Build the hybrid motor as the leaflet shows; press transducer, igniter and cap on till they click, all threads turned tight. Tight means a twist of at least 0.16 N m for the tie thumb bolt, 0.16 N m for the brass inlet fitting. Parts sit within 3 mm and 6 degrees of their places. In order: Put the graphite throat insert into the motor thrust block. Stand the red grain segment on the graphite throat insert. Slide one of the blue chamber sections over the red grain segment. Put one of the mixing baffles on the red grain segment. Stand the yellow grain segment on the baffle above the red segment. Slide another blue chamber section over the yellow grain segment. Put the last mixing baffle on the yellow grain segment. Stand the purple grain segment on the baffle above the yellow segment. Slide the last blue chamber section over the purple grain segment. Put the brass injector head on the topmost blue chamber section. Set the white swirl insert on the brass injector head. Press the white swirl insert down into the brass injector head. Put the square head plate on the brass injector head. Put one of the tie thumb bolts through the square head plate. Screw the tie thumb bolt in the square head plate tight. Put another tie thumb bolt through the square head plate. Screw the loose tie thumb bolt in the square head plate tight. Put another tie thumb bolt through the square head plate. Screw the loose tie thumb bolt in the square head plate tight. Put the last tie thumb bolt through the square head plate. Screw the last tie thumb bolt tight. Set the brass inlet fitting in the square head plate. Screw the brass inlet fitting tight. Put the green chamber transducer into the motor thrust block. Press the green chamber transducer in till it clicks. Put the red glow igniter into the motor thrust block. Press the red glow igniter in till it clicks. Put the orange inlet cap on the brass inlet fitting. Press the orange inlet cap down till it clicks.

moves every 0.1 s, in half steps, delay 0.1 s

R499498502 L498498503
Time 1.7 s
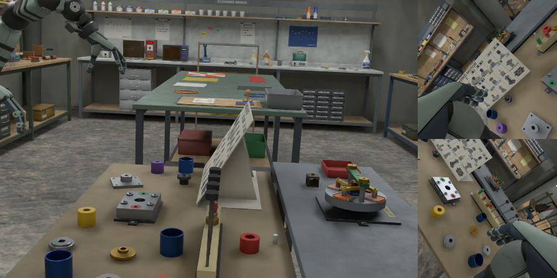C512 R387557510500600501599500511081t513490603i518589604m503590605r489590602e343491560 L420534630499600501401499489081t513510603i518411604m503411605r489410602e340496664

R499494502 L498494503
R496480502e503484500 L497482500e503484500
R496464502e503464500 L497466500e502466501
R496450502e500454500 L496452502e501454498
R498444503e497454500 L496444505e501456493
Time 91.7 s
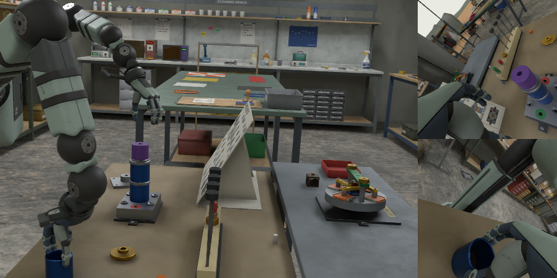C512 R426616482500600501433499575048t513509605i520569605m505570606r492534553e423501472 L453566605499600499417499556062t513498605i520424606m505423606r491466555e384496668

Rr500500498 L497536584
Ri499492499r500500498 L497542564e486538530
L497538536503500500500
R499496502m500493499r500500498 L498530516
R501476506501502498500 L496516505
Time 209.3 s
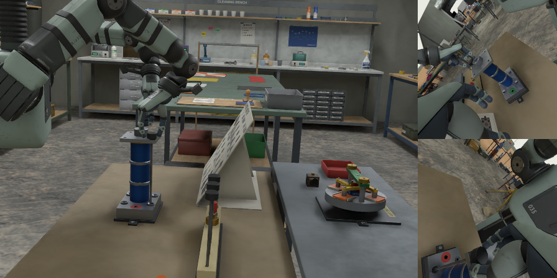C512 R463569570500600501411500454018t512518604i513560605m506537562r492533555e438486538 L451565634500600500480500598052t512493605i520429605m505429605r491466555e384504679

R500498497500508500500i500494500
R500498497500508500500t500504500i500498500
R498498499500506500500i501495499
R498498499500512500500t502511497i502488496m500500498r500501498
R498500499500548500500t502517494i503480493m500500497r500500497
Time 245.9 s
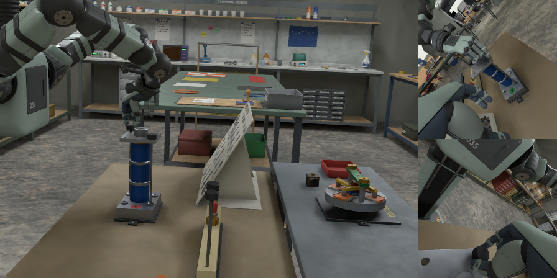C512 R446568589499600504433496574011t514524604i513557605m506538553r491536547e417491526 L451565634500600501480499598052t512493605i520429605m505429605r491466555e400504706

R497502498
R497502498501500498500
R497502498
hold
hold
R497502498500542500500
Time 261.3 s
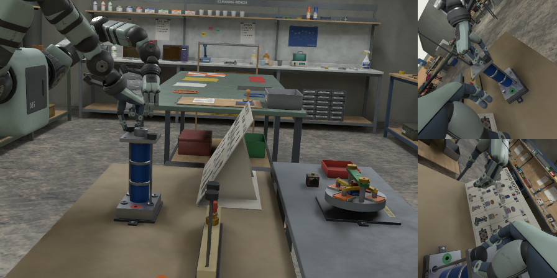C512 R446568588500600500586500551011t512524604i514556605m505538553r492536547e401479522 L451565634499600501480499598052t512493605i520429605m505429605r491466555e400504706

R498500503500602500500
R499500502500602500500
R499500502498604499500e500512612
R499500502498604499500e528534591
R499500502500588500500
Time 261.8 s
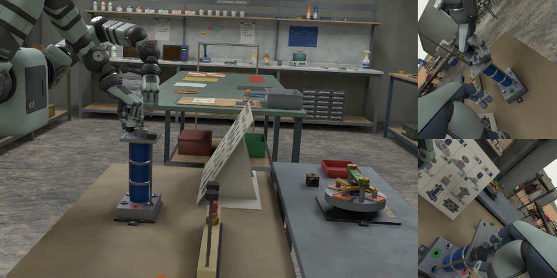C512 R446568588500600500592500462011t512524604i514556605m505538553r492536547e397473555 L451565634500600501480499598052t512493605i520429605m505429605r491466555e400504706

R499500502500550500500
Rt506519494
R497500500
hold
Rt504512497i501489497
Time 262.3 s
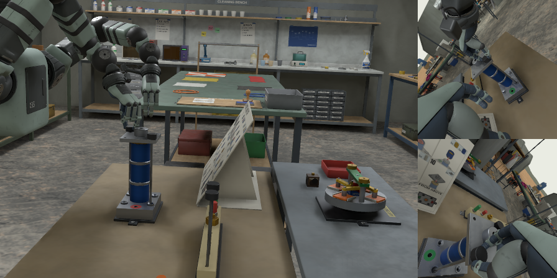C512 R445568588500600500576500435011t512524604i514556605m505538553r492536547e400478563 L451565634500600501480499598052t512493605i520429605m505429605r491466555e400503706

R499500502500496500500t500502500i500498500
R500500500500478500500t499500500i500501500
R498500499500440503500t499499500
R498500499500408503500i500501500e507484414
R498500496500396500500t500499500
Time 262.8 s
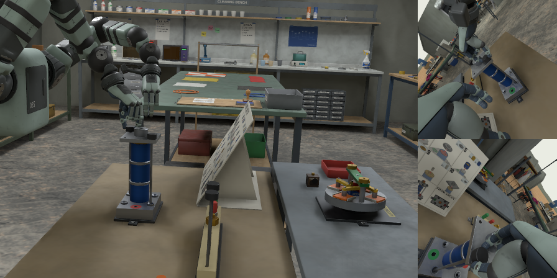C512 R446568589500600500591501460014t512522604i514558605m505538553r492536547e399476559 L451565635500600501480499598052t512493605i520429605m505429605r491466555e400503706

R498500496500394500500t500498500i500502500
R497500498500396500500
R498500499500396500500e528546359
R498498499500398500500t501498500m500499503r500499503
R498498499500398500500m500500505r500498505
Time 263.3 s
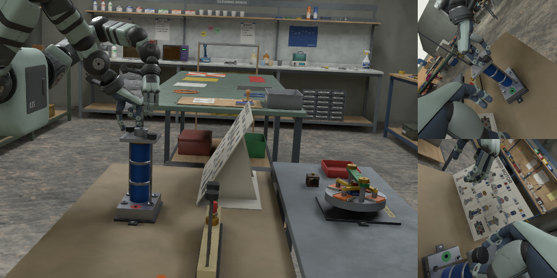C512 R446568589499600500586500551017t512520604i514560605m505538553r492536547e404479526 L451565634500600501480499598052t512493605i520429605m505429605r491466555e400503706

R498498499500396500500i499501500m500500505r500498506
R498498499501392498500m500500505r500499505
R500498500501392498500m500500504r500500504
R500500500498392499500m500499504e536526519
R497500500498392499500m500500502
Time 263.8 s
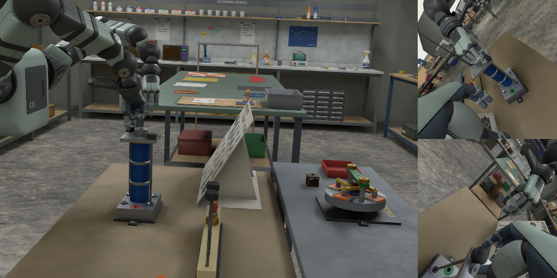C512 R446568588500600501508499600018t512518604i513561605m505537560r492534555e409492509 L451565634500600501480499598052t512493605i520429605m505429605r491466555e400504706

R496500502500392500500
R496498499500392500500m500500501
R496498499500394500500
R496498499499394502500
R496500499499392502500
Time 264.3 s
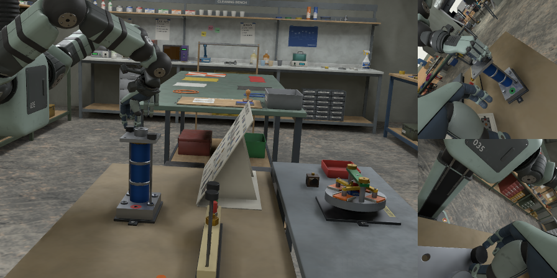C512 R446568589500600501422500562018t512518604i513561605m505537562r492534555e418492527 L451565634500600501480499598052t512493605i520429605m505429605r491466555e400504706

R496498499500392500500
R496498499500394500500
R495498496500398500500
R495500496500432500500
R497500498500472500500
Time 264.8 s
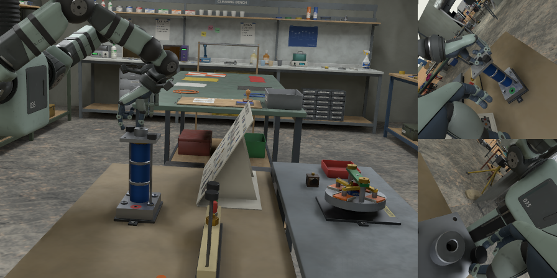C512 R446568589500600501404500472018t512518604i513561605m505537562r492534555e415489560 L451565635500600501480499598052t512493605i520429605m505429605r491466555e400504706

R498500496
R499500494
hold
hold
hold
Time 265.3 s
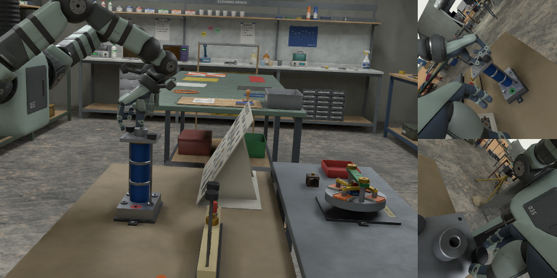C512 R446568589500600501406500467018t512518604i513561605m505537562r492534555e413489564 L451565634500600501480499598052t512493605i520429605m505429605r491466555e400503706

R496498499
R494498498
hold
hold
hold
R500500497500504500500t500504500i500496500
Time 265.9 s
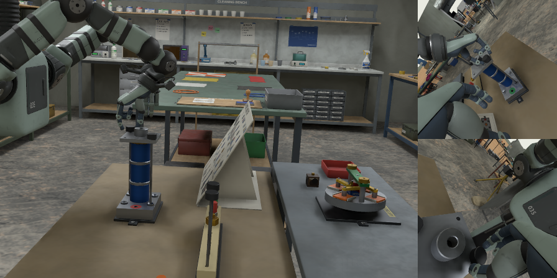C512 R445568589500600501405500467018t512518604i513561605m505537562r492534555e413488563 L451565634500600501480499598052t512493605i520429605m505429605r491466555e400504706

R502500497500506500500t500505500i500495500
R502500497500508500500t500505500i500495500
R498500499500508500500t500501500i500499500
R497500498500508500500t501507498i501492498m500500499r500500499
R497500498500512500500t502514496i502485495m500500497r500500497
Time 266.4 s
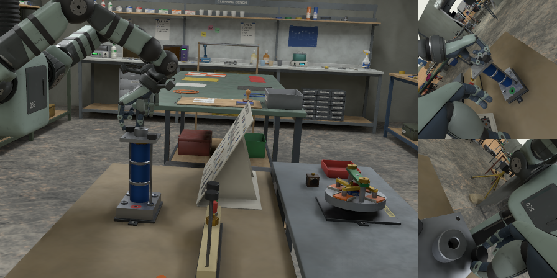C512 R446568589500600501404500473013t512522605i513558606m505537562r492534555e414489562 L451565634500600501480499598052t512493605i520429605m505429605r491466555e400504706

R498500499501544498500t502519494i503481494
R498498499501580498500m500500497
R498498496501598498500i502481494m500500497r500500498
R498498496500602500500t502518494r500500498e510506393
R498498499500602500500m500500497r500500498
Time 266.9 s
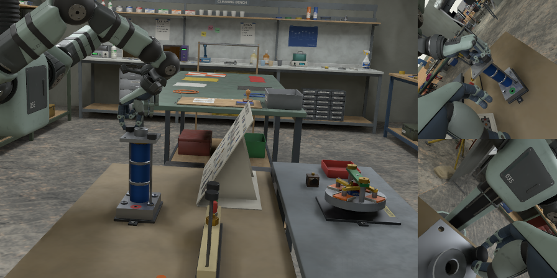C512 R446568589500600500405500531010t512524604i513556605m505537558r492534552e418490545 L451565634500600501480499598052t512493605i520429605m505429605r491466555e400504706

R498498499500602500500
R498498499501602498500m500500497r500500498
R498498499501602498500
R498498499501602498500e469500427
R498500499500602500500m500501498r500501498
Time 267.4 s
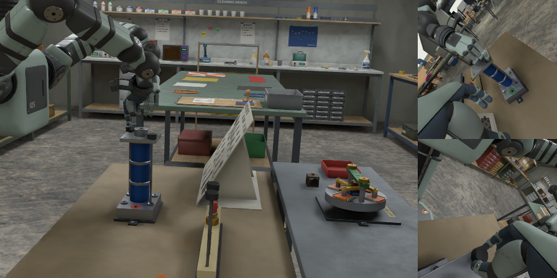C512 R446568589500600500469500595010t512524604i512556605m506537554r492534549e413489521 L451565634500600501480499598052t512493605i520429605m505429605r491466555e400504706

R498500499500602500500
R498498499501602498500
R498500499501602498500e474470513
R498500499500602500500r500501499e483466540
R498500499500602500500
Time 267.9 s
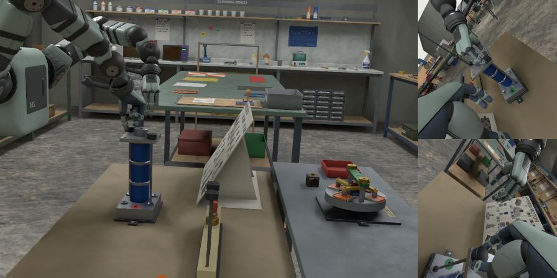C512 R446568589500600500558500582011t512524604i512556605m506538553r492535547e404484513 L451565634500600501480499598052t512493605i520429605m505429605r491466555e400503706

R498500499500600500500
R498500499500602500500
R498500499501604498500
R498500499501604498500
R498500499501602498500e493506615
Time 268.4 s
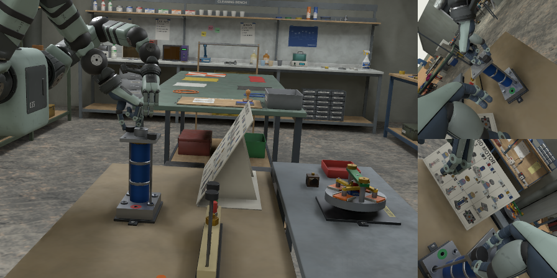C512 R446568589500600500600500503011t513524604i512556605m506538553r492536547e398473541 L451565634500600501480499598052t512493605i520429605m505429605r491466555e400503706

R500500497501602498500e522528589
R498500499501596498500e532538569
R498500499500562500500
hold
hold
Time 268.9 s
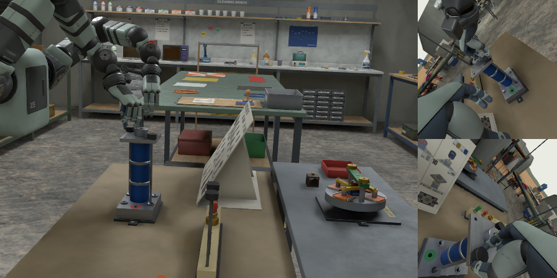C512 R446568589500600500576500435011t511523604i512555605m506538553r492536547e401478563 L452565634499600501480499598052t512493605i520429605m505429605r491466555e400504706

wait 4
R500500497
hold
hold
R500500497500498500500t501510498i501491498
R498500496500488500500t500501500i500500501
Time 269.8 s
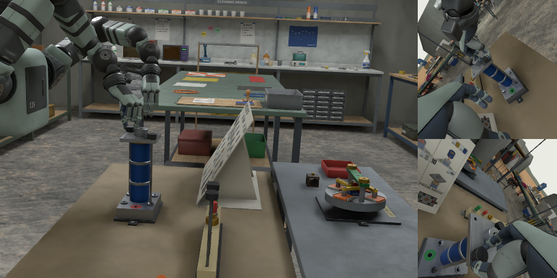C512 R446568589500600500576500435011t512523604i512555605m506538553r492536547e401478563 L451565634500600501480499598052t512493605i520429605m505429605r491466555e400504706

R498500496500452500500t500499500i500501500
R498500496502416501500
R499500494502398501500t499499499i500501499
R498498496500394500500e520502375
R497498498500394500500t499498500i500503500
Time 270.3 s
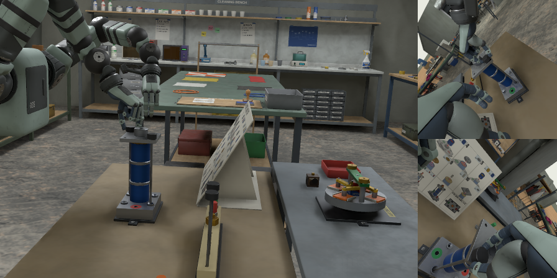C512 R446569589499600500596501472014t513521604i512557605m506538553r492536547e400475549 L451565635500600501480499598052t512493605i520429605m505429605r491466555e400503706

R498498499500396500500t500497500
R498500499500398500500t500498500
R498500499500398500500m500499504r500499504
R498498499500396500500i500501500m500500505
R498498499501394498500t501500500m500500506r500499504
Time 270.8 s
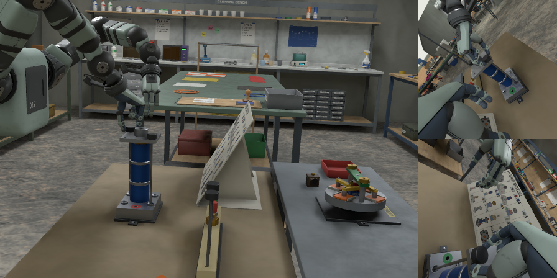C512 R446569588499600500573501569018t512518604i512560605m506537553r492536547e406485515 L451565634500600501480499598052t512493605i520429605m505429605r491466555e400504706

R498498499500392500500m500500505r500499505
R498498499500392500500t501500501m500500504
R500500500500392500500m500500502r500499504
R497500500500392500500m500500502
R496498502500394500500
